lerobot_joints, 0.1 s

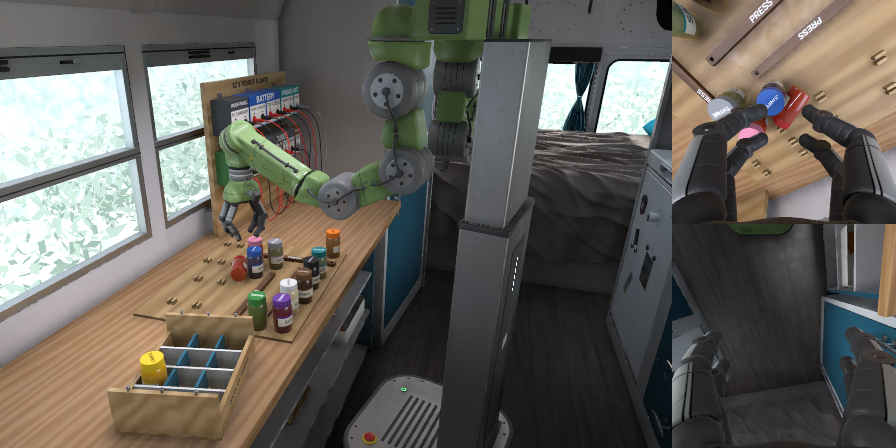R joints 80 -17 76 57 110 159 29, 150 -594 169, 0 0 -100, 100 2 0, 126, tips 18 -74 147, 18 74 147, -18 74 147, -18 -74 147. L joints 7 -12 60 69 108 161 -11, 481 249 141, 0 1 -100, 38 92 1, 36, tips 19 26 147, 18 -26 146, -18 -26 147, -18 26 146. Torso joints 706. Base. Camera -350 1139 634, 48 -79 -37, -85 -52 0
{"right_j1.pos": 80.0, "right_j2.pos": -16.8, "right_j3.pos": 76.1, "right_j4.pos": 57.5, "right_j5.pos": 110.0, "right_j6.pos": 159.4, "right_j7.pos": 28.6, "right_grip.pos": 100, "right_thumb_x.pos": 18.4, "right_thumb_y.pos": -73.9, "right_thumb_z.pos": 146.7, "right_index_x.pos": 18.4, "right_index_y.pos": 73.7, "right_index_z.pos": 146.7, "right_middle_x.pos": -18.4, "right_middle_y.pos": 73.7, "right_middle_z.pos": 146.7, "right_ring_x.pos": -18.4, "right_ring_y.pos": -73.7, "right_ring_z.pos": 146.7, "left_j1.pos": 7.3, "left_j2.pos": -12.0, "left_j3.pos": 60.4, "left_j4.pos": 69.2, "left_j5.pos": 108.3, "left_j6.pos": 160.8, "left_j7.pos": -11.3, "left_grip.pos": 28, "left_thumb_x.pos": 18.7, "left_thumb_y.pos": 26.1, "left_thumb_z.pos": 147.0, "left_index_x.pos": 18.4, "left_index_y.pos": -25.6, "left_index_z.pos": 146.5, "left_middle_x.pos": -18.4, "left_middle_y.pos": -26.1, "left_middle_z.pos": 146.7, "left_ring_x.pos": -18.4, "left_ring_y.pos": 26.0, "left_ring_z.pos": 146.4, "t1.pos": 706.3, "forward.pos": 0.0, "left.pos": 0.0, "turn_left.pos": 0.0}

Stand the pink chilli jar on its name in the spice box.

{"right_j1.pos": 80.0, "right_j2.pos": -16.8, "right_j3.pos": 76.1, "right_j4.pos": 57.4, "right_j5.pos": 110.0, "right_j6.pos": 159.4, "right_j7.pos": 28.6, "right_grip.pos": 100, "right_thumb_x.pos": 18.4, "right_thumb_y.pos": -73.8, "right_thumb_z.pos": 146.7, "right_index_x.pos": 18.4, "right_index_y.pos": 73.6, "right_index_z.pos": 146.7, "right_middle_x.pos": -18.4, "right_middle_y.pos": 73.6, "right_middle_z.pos": 146.7, "right_ring_x.pos": -18.4, "right_ring_y.pos": -73.6, "right_ring_z.pos": 146.7, "left_j1.pos": 0.8, "left_j2.pos": -5.5, "left_j3.pos": 51.0, "left_j4.pos": 72.0, "left_j5.pos": 109.8, "left_j6.pos": 159.9, "left_j7.pos": -0.3, "left_grip.pos": 28, "left_thumb_x.pos": 18.5, "left_thumb_y.pos": 26.8, "left_thumb_z.pos": 146.9, "left_index_x.pos": 18.4, "left_index_y.pos": -25.9, "left_index_z.pos": 146.5, "left_middle_x.pos": -18.4, "left_middle_y.pos": -26.0, "left_middle_z.pos": 146.7, "left_ring_x.pos": -18.4, "left_ring_y.pos": 25.8, "left_ring_z.pos": 146.4, "t1.pos": 706.3, "forward.pos": 0.0, "left.pos": 0.1, "turn_left.pos": 0.0}
